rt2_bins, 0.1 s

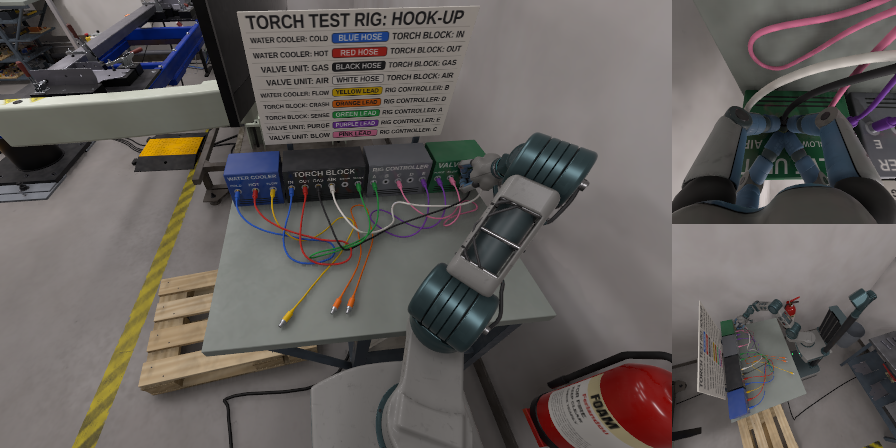R 708 -355 86, 68 4 -73, 48 73 49, 9, tips 0 -19 155, 18 0 155, 0 9 150, -8 0 150. Base. Head -6 49. Camera 16 155 686, 66 -7 -75, -10 -100 0

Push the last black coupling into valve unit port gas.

0 126 128 129 128 128 128 240 128 124 130 134 129 131 128 133 130 123 128 130 128 128 128 128 128
